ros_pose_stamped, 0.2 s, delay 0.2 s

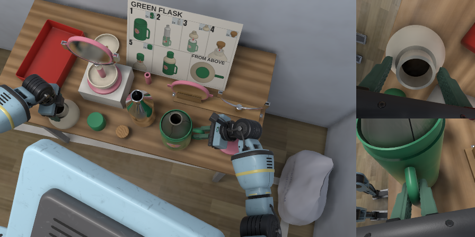R 515 -116 853, -6 72 -69, 100 8 0, 14. L 484 420 816, 0 2 -100, 98 18 0, 74. Base. Camera 205 -124 2024, 28 7 -96, 25 -97 0
right_pose: {position: {x: 0.5150, y: -0.1160, z: 0.8527}, orientation: {x: -0.625, y: -0.673, z: -0.268, w: 0.291}}
right_gripper: {position: 0.0137}
left_pose: {position: {x: 0.4842, y: 0.4201, z: 0.8162}, orientation: {x: -0.639, y: -0.769, z: -0.006, w: 0.006}}
left_gripper: {position: 0.0738}
base: {forward: 0.0000, left: 0.0000, turn_left: 0.000}

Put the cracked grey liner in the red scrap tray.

right_pose: {position: {x: 0.5151, y: -0.1161, z: 0.8527}, orientation: {x: -0.625, y: -0.673, z: -0.267, w: 0.292}}
right_gripper: {position: 0.0005}
left_pose: {position: {x: 0.4848, y: 0.4084, z: 0.8675}, orientation: {x: -0.671, y: -0.742, z: -0.007, w: -0.009}}
base: {forward: 0.0000, left: 0.0001, turn_left: 0.000}
